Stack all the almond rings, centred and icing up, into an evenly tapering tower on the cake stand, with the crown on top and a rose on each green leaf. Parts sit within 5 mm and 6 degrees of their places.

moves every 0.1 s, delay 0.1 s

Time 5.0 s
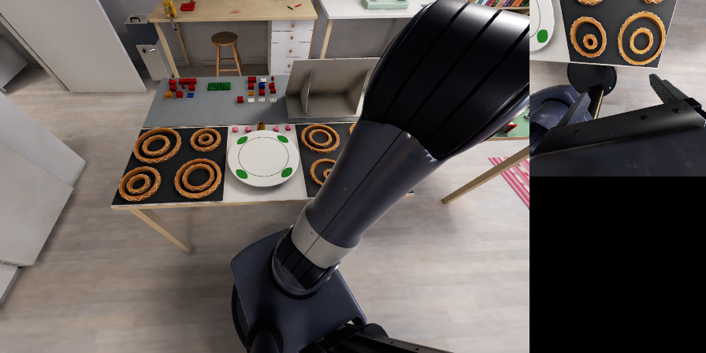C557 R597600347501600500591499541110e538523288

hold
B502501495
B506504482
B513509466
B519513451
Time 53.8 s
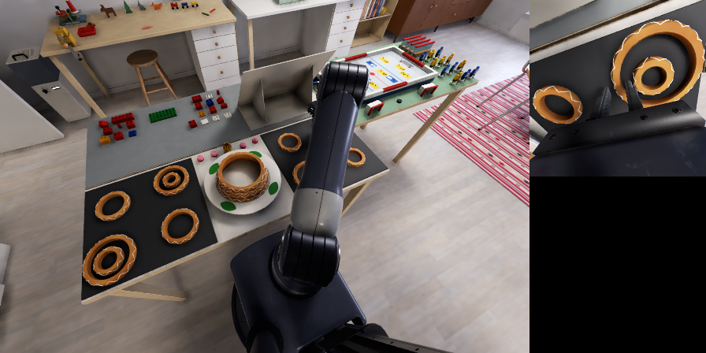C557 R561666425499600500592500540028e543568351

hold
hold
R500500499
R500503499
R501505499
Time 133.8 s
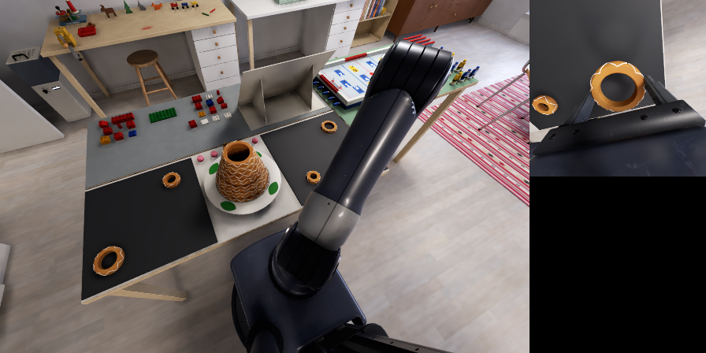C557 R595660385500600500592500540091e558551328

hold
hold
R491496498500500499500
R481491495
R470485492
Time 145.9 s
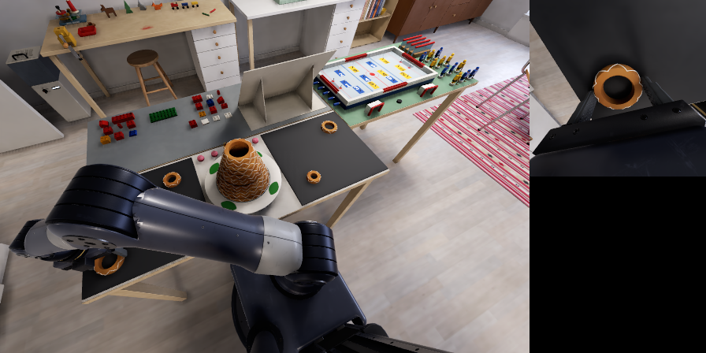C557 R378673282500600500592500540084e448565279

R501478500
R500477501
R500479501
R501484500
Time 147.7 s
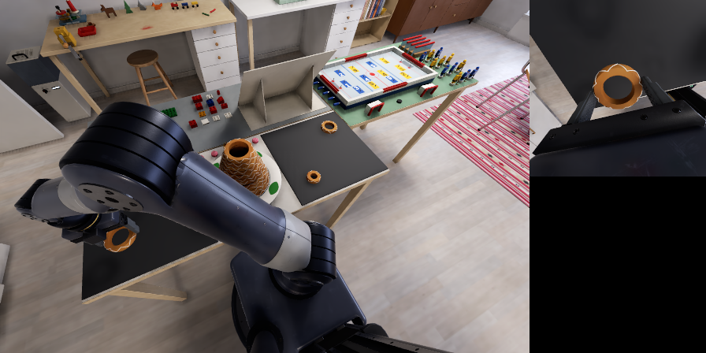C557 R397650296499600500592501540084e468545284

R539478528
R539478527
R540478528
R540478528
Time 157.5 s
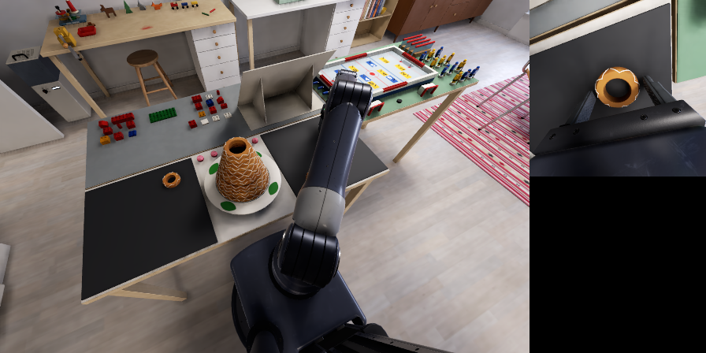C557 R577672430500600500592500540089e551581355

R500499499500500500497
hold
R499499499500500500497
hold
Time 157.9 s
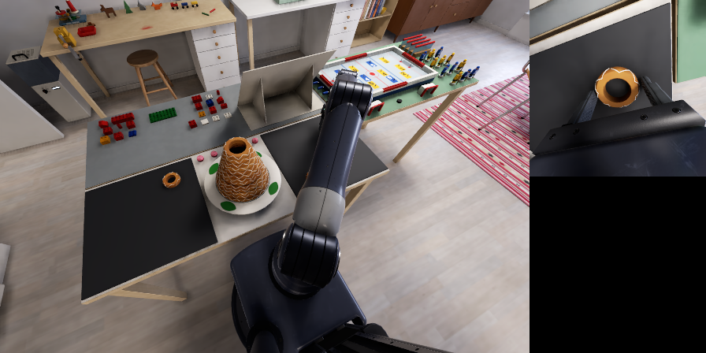C557 R577672430500600500592500540083e552581355

R500499499500500500497
hold
R500499499500500500497
hold
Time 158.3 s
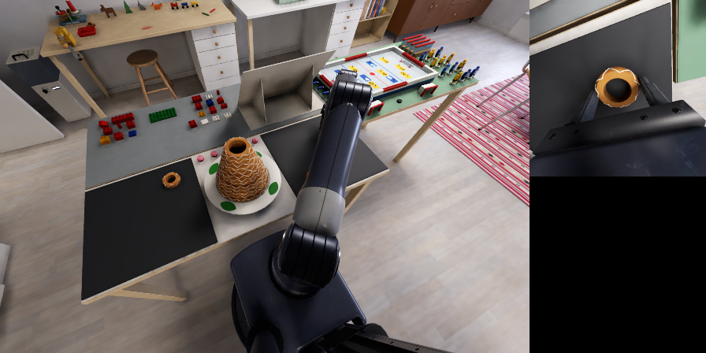C557 R577672430499600500592501540077e552581355

R500499499500500500497
hold
R500499499500500500497
hold
hold
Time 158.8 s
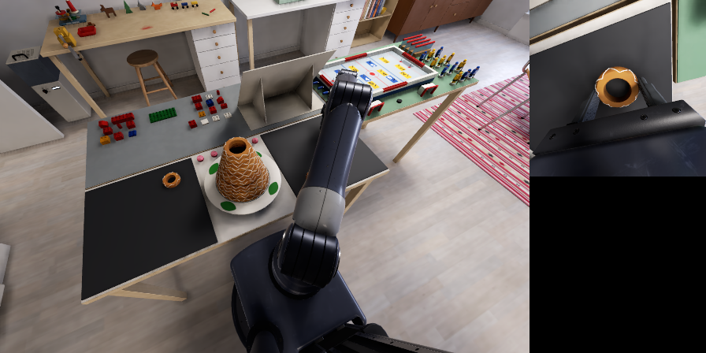C557 R577672430499600500592501540072e552582355

hold
R499492499
R499483499
R500478499
R500477499500500499500
R500479499
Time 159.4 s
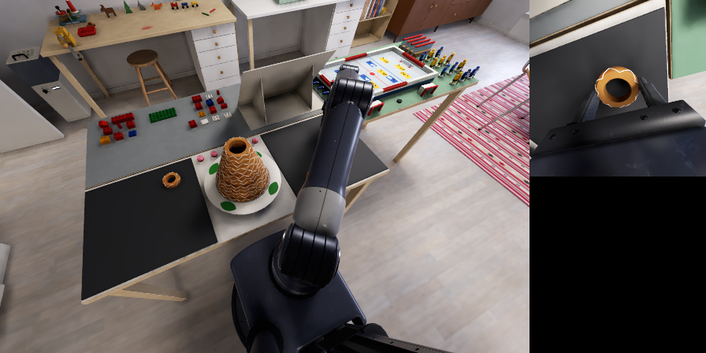C557 R577666430499600500592501540072e551579354

R499483499
R500490499
hold
hold
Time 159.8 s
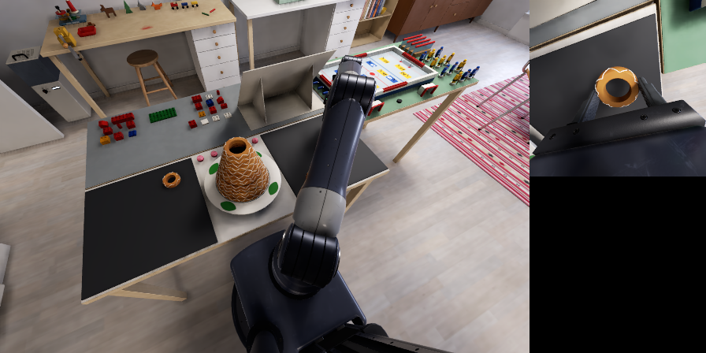C557 R577659430500600500592500540072e550576353

hold
hold
R493495494
R484489487501500500500
R475483480
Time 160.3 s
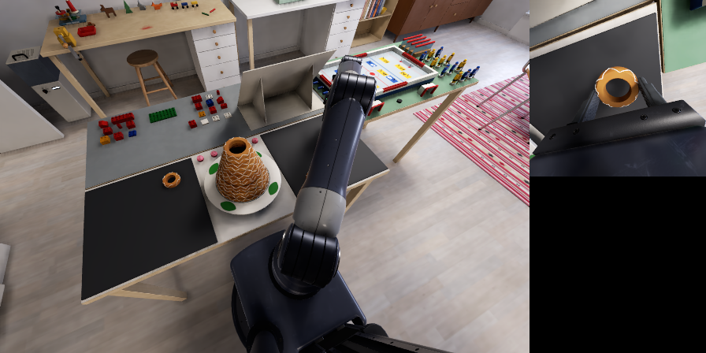C557 R576659429500600499592500540072e550574352

R468479475
R464476472
R463476470
R463476470
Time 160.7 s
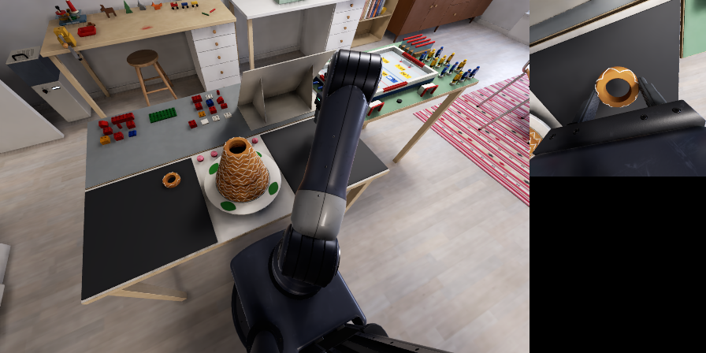C557 R563650419500600501592499540072e542557343

R462476470
R463476470
R463476470
R463476471
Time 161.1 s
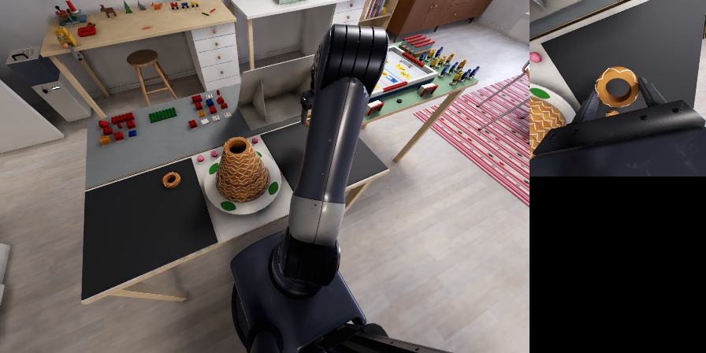C557 R546640406500600501592499540072e534543331

R463476471499500500497
R463477470
R463477470
R463476471500500501500
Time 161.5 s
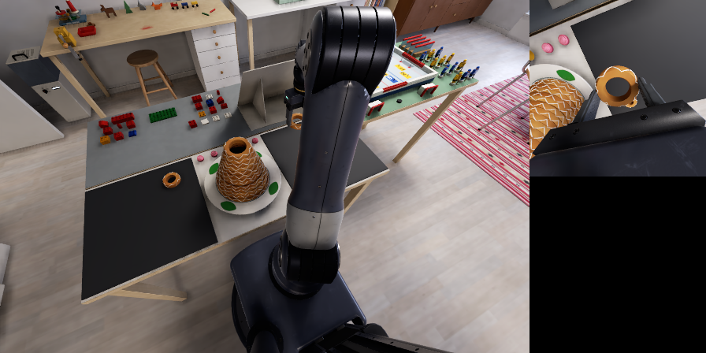C557 R530631394501600500592499540069e526535317

R463476471
R463477471
R463478471
R462484470
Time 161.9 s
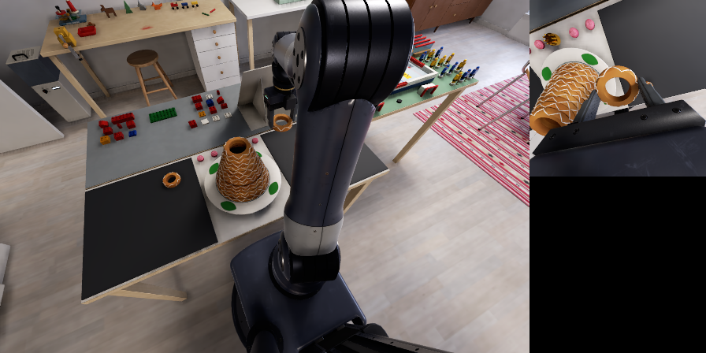C557 R513621381500600501592499540069e521529303

R460490468
R460495468
R460497469
R463498472
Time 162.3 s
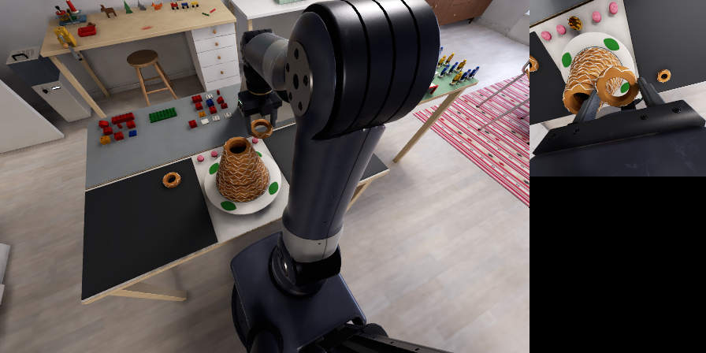C557 R496616367500600501592500540069e519526291

R469498476
R477499482
R485499488
R493499494
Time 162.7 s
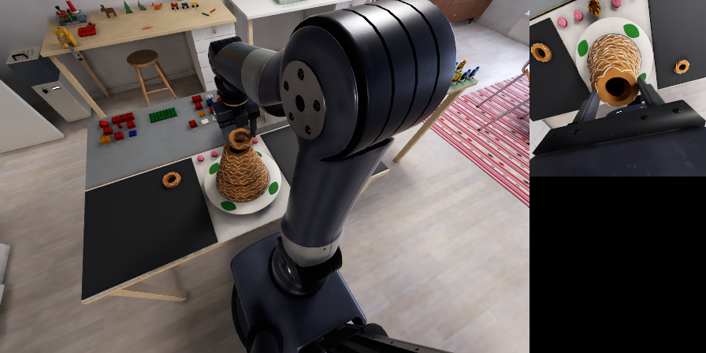C557 R481615357500600501592500540069e518526286

R498500498
hold
hold
R501499500
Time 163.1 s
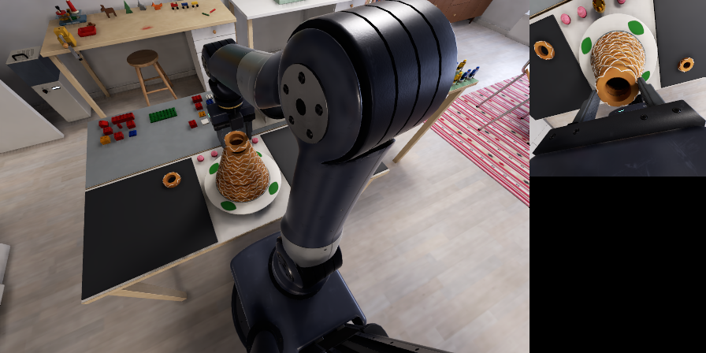C557 R479615355500600500592500540069e518526286

hold
hold
R502500501
hold
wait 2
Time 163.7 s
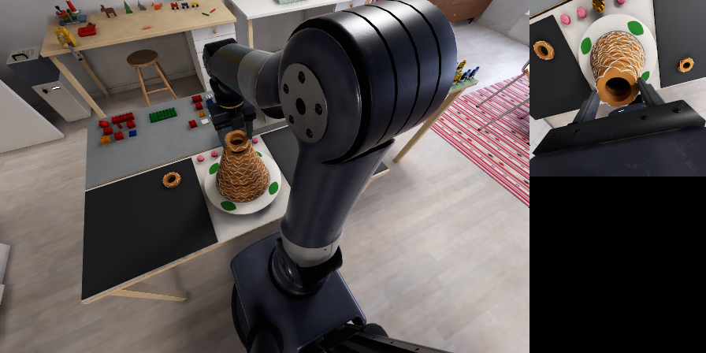C557 R480615356500600500592500540069e518526286

R500505499
R500511498500500499500
R500510499
R500505499
R501502499
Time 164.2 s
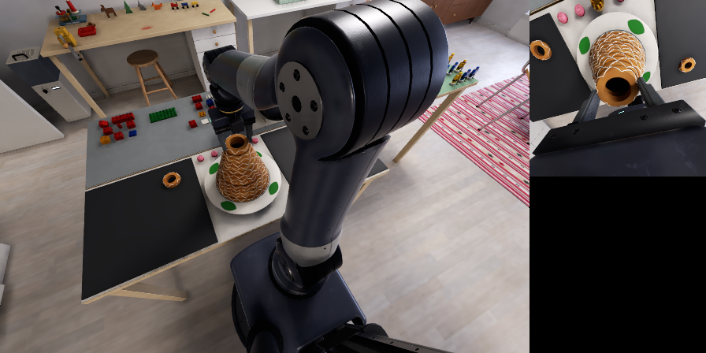C557 R479619355500600500592499540069e517526287

hold
hold
R501500500500500500510
hold
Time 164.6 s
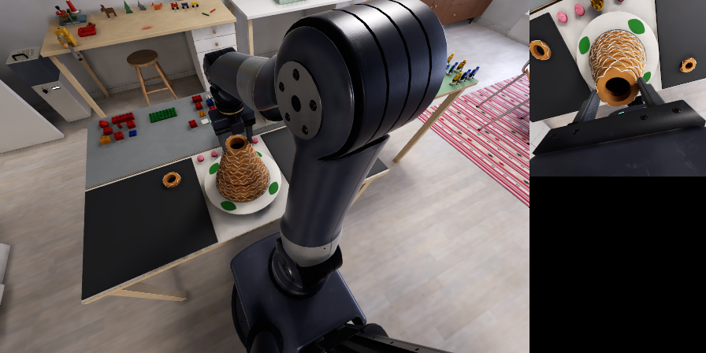C557 R480619355500600500592500540069e517526287

hold
hold
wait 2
R500489500
R497480500
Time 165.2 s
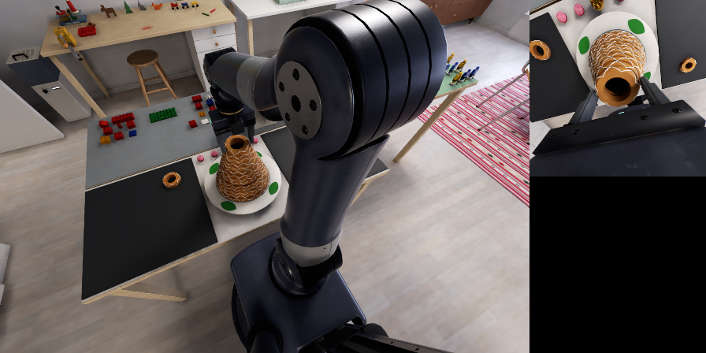C557 R480619355500600500592499540079e517526287

R479483500
R459492501
R448499502
R448504501
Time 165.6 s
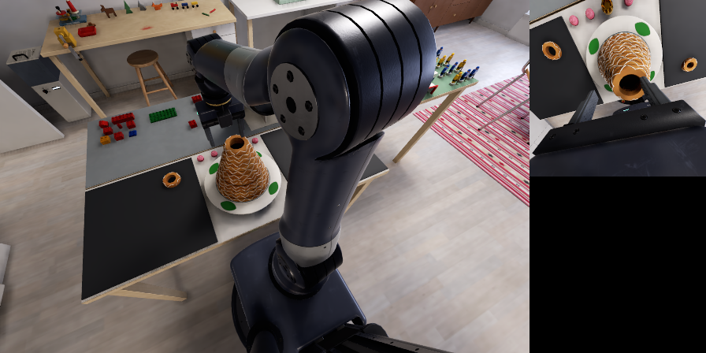C557 R470613355500600500592499540079e514526289

R453515501
R458527501
R462535501
R465539501
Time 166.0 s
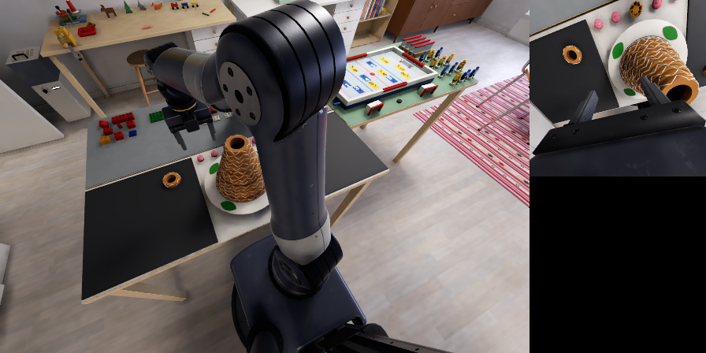C557 R449620356501600500592499540079e503530298

R467541501
R468540501
R467540501
R467540501
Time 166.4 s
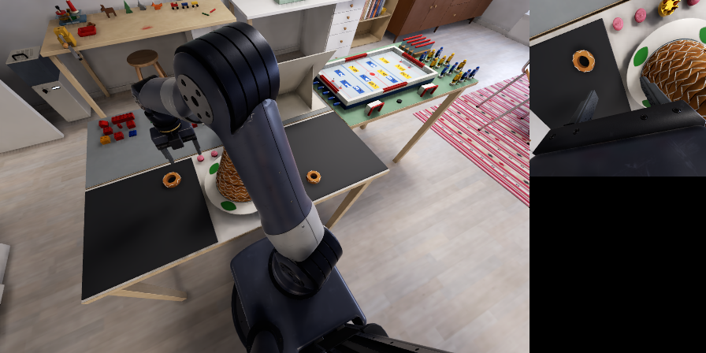C557 R433638356501600500592499540079e489538306

R467540500
R467539500
R471535501
R476530501
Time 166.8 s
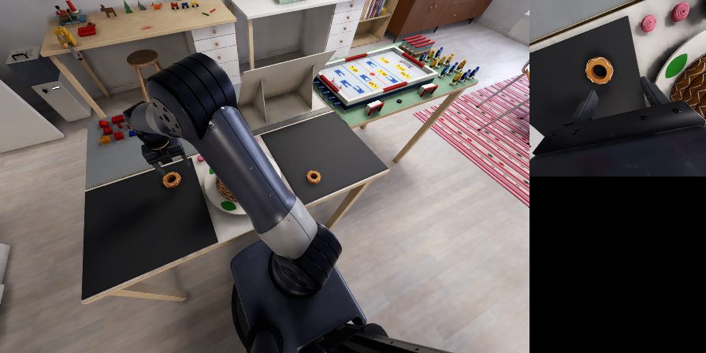C557 R419654356501600500592499540079e475548313

R482522500500500501500
R488514499
R495506500
R499502500
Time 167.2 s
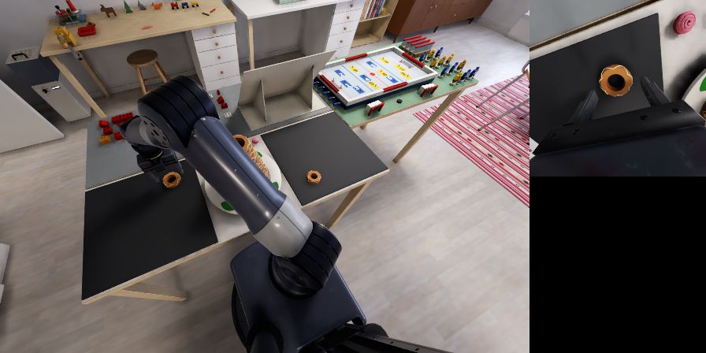C557 R410665356500600500592500540079e467557316

R501499500
hold
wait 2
R501500500
R501503500
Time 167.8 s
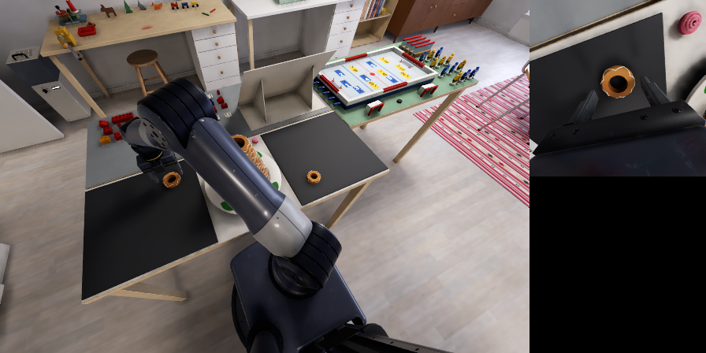C557 R409666356500600500592500540079e466558316

R502504500
R502505500
R502505500
R501505500
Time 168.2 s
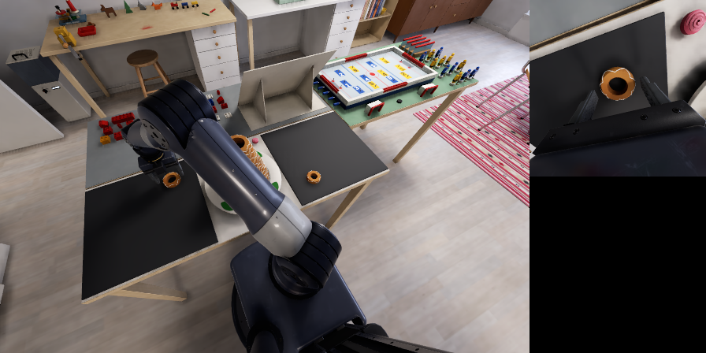C557 R409668356500600500592500540079e466559317

R501504500
R501504500
R501504500
R501504500
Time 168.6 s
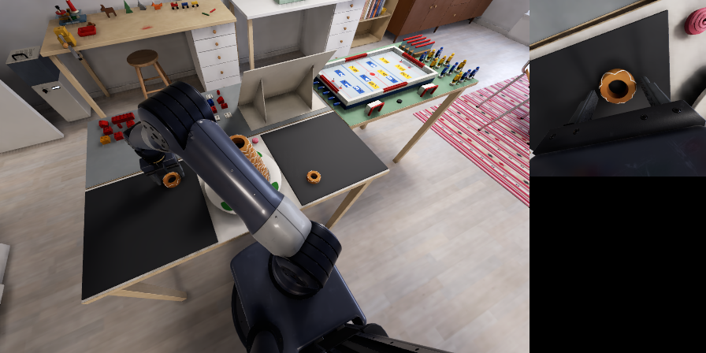C557 R409670356500600500592500540079e465560317

hold
hold
R501499499500500500497
hold
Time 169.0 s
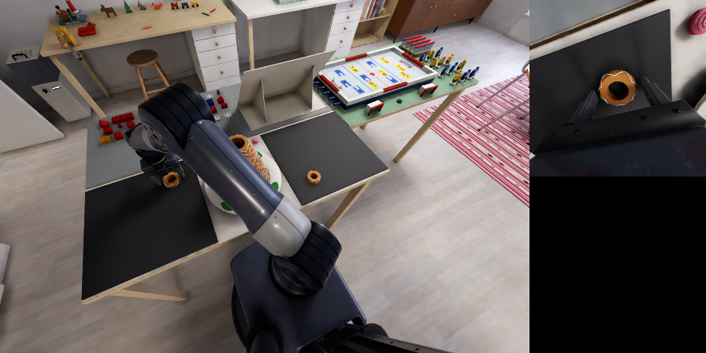C557 R409671357500600500592500540079e465561317

hold
R502499500500500501497
hold
R501498500500500500497
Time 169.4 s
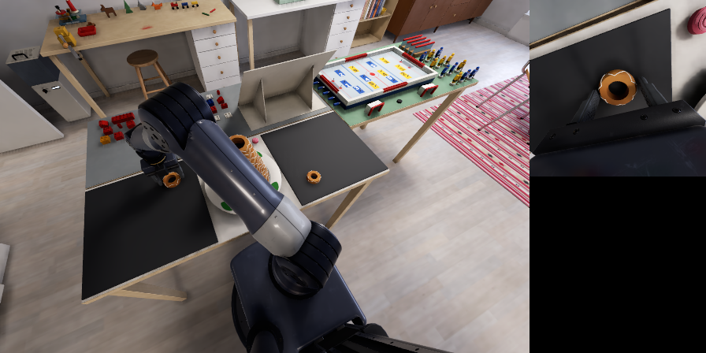C557 R410671356500600500592501540073e465561317

hold
R501499499500500500497
hold
R501499500500500500497
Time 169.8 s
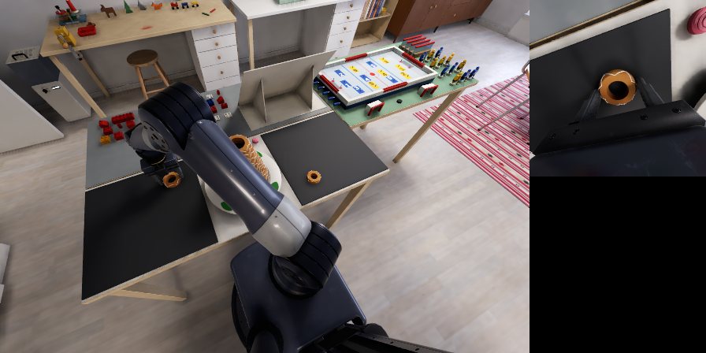C557 R409671356500600500592500540067e465561317

hold
R501499500500500500497
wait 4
R502491500
R502483500
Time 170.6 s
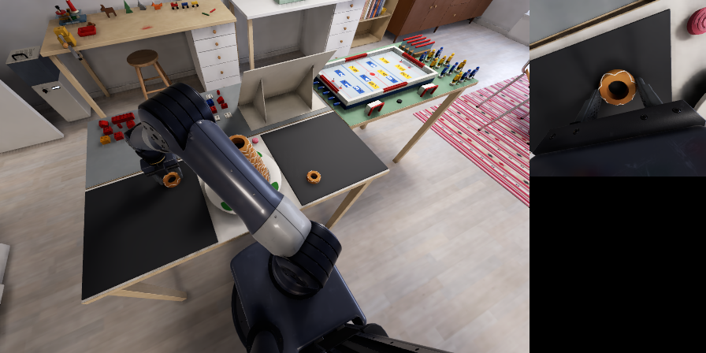C557 R409671356500600500592500540064e465561317

R501479499501500501500
R501478499
R501479499
R501483500
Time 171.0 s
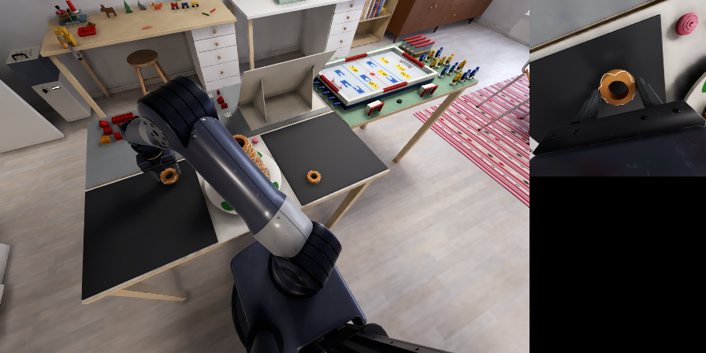C557 R409663356499600501592500540064e467556315

R501490500
hold
hold
hold
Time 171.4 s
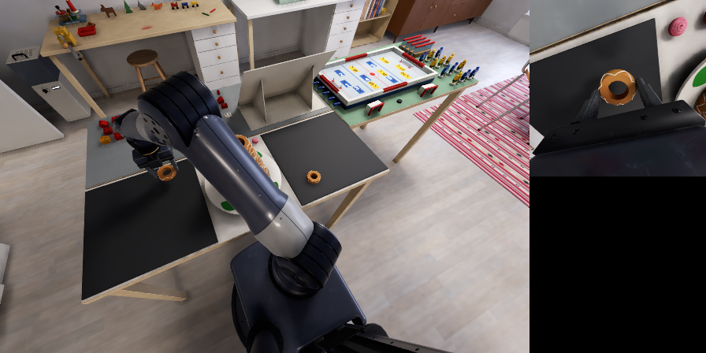C557 R409659357499600501592500540064e469554314

R507492499
R514483499
R522473499
R528467499
R531463499
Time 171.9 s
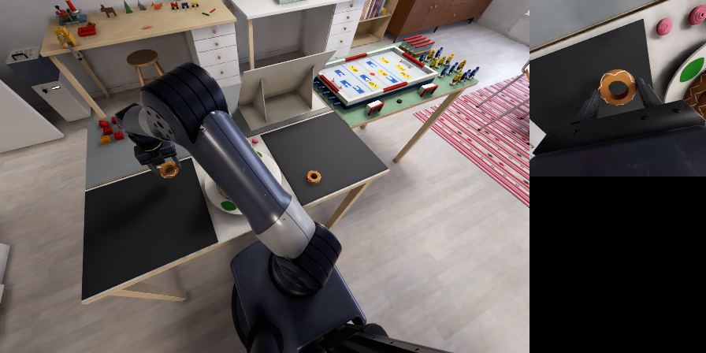C557 R415652356499600501592500540064e474549313

R532462499
R532461499499500499500
R533461499
R533461499
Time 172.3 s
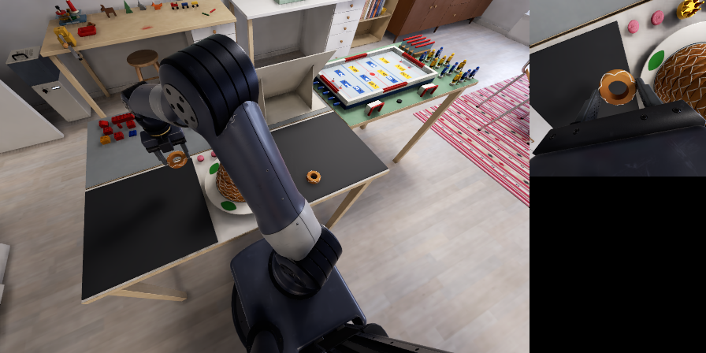C557 R428637357499600500592500540064e486540307

R532462499
R533463499
R535464499
R540473499
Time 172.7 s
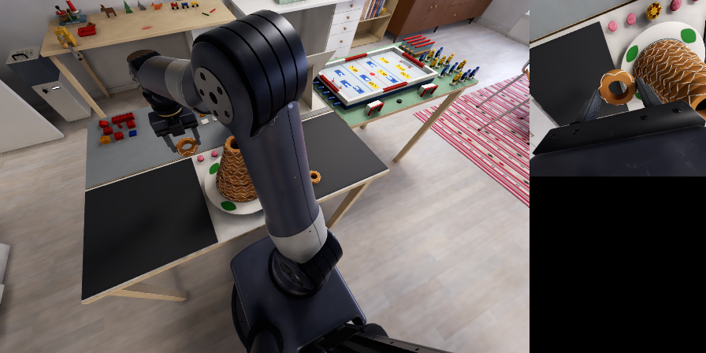C557 R442620356500600500592500540064e499532300

R545483498
R549492498
R549496499
R544498499
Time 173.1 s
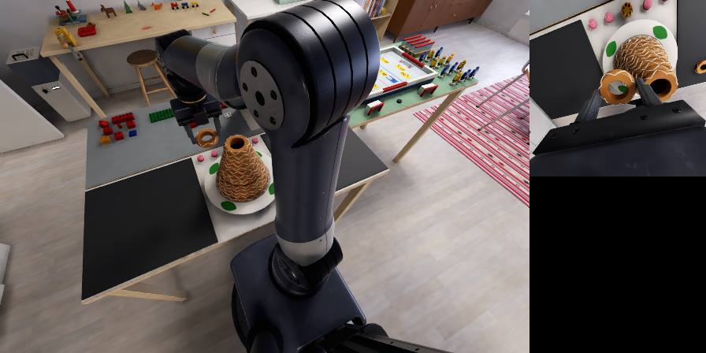C557 R461612356500600500592500540064e511527292

R538499499
R529499499
R519499499
R510499500
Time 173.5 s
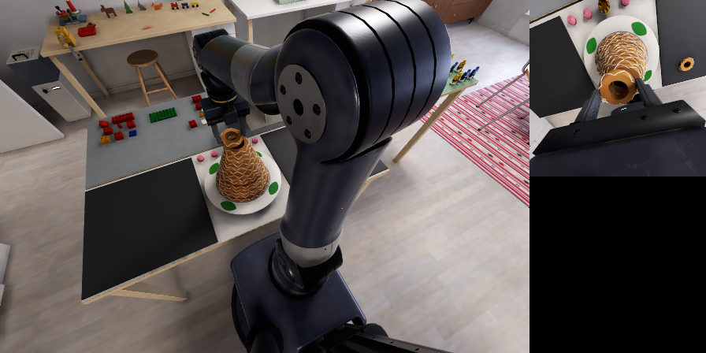C557 R477611355500600500592500540064e518526286

R504500500
hold
hold
hold
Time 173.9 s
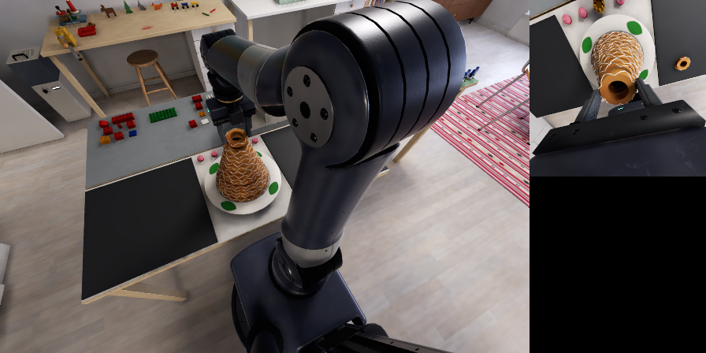C557 R480611355500600500592500540064e519525285

hold
R500506500
R499511500
R500510500
R500506500
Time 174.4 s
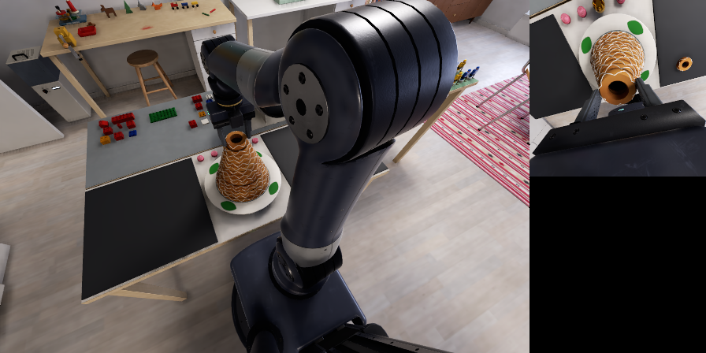C557 R479615355500600500592500540064e518525286

hold
hold
hold
R501500500500500500511
hold
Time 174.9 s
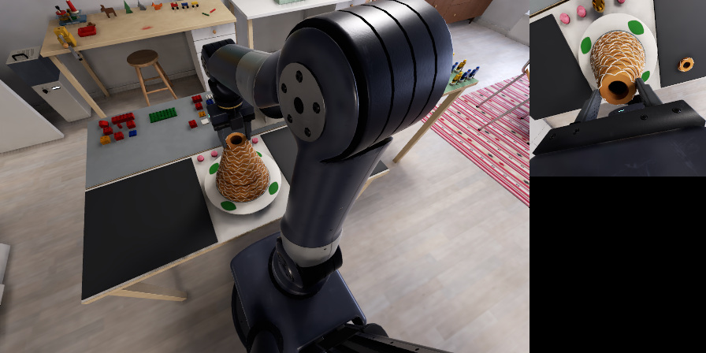C557 R479616355500600500592500540064e518526286

hold
hold
hold
hold
R501489500
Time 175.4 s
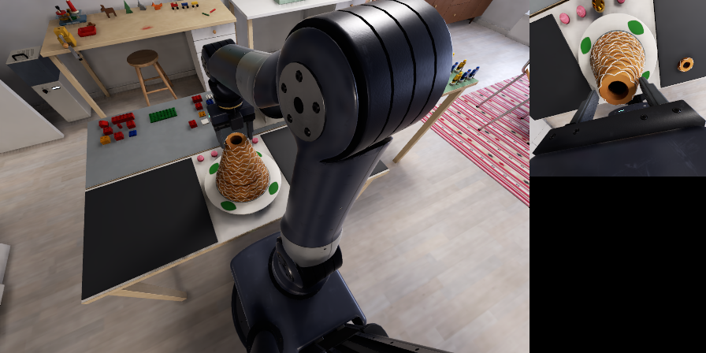C557 R479616355500600500592500540075e518526286

R504480500
R523483501
R543492502499500500497
R553499503
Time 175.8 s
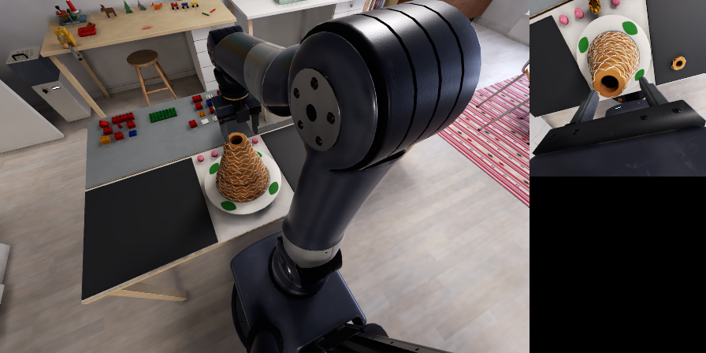C557 R486610356500600500592500540075e520525283

R554506504500500500500
R548519503
R543532502
R538540502
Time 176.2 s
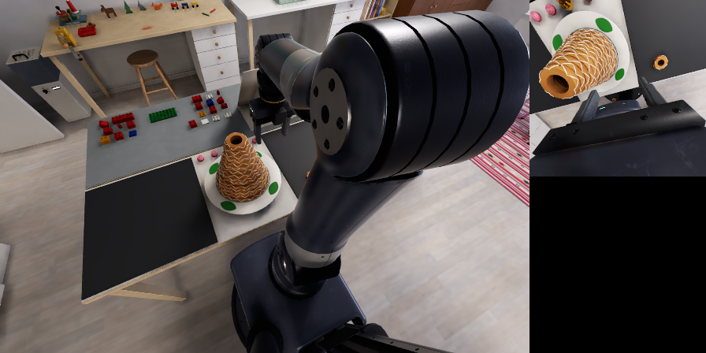C557 R508615357499600499592501540072e523525280

R535542502500500500497
R534543502
R534543502
R534542502
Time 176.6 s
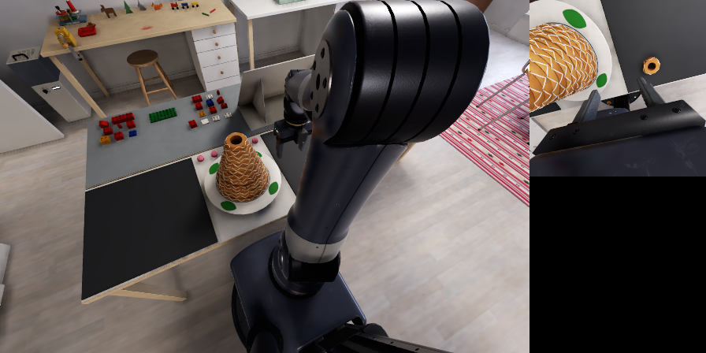C557 R523634358499600499592501540069e524526288

R534542502
R534542502
R533541502
R530538502
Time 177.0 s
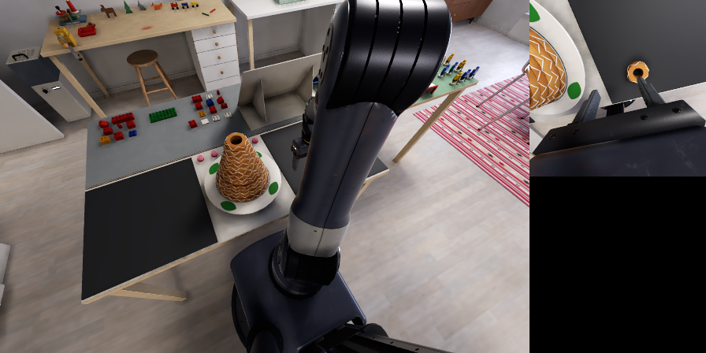C557 R538652359499600499592501540069e528529303

R525533502
R519524501
R512515500
R506507500
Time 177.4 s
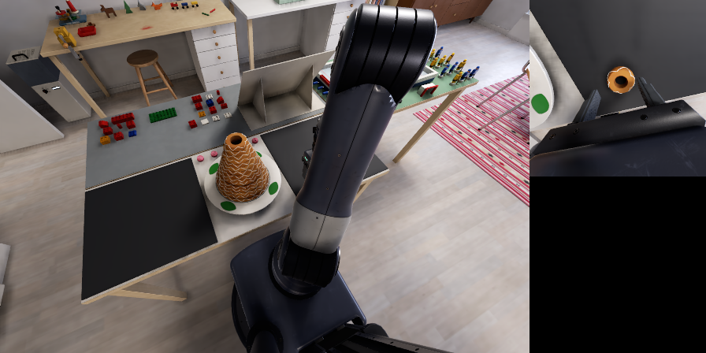C557 R548666359499600499592501540069e535535315

R502502500
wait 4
R499500500
hold
hold
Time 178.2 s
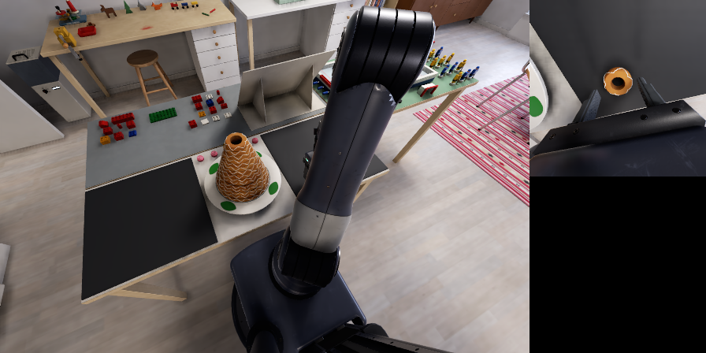C557 R549667360500600499592501540069e536536317

hold
R500501500
R500503500
R500505501501500500500
R500505501
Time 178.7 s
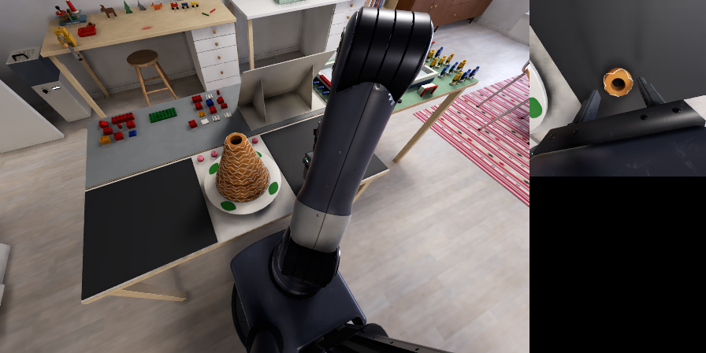C557 R549668360500600499592501540069e537536318

R500505501
R500505500
R500505500
R500505499
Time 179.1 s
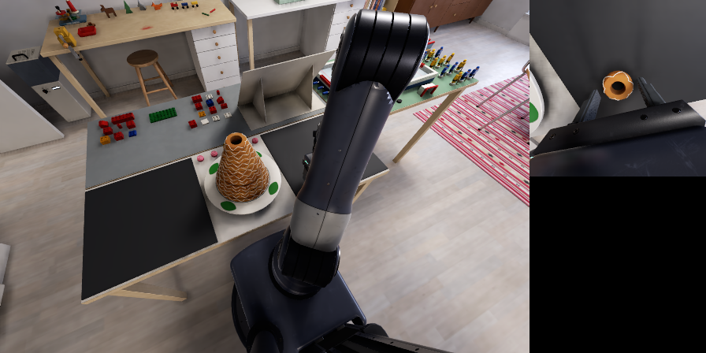C557 R549670360500600500592500540069e537538320

R500505500
R500505500
R500503499
hold
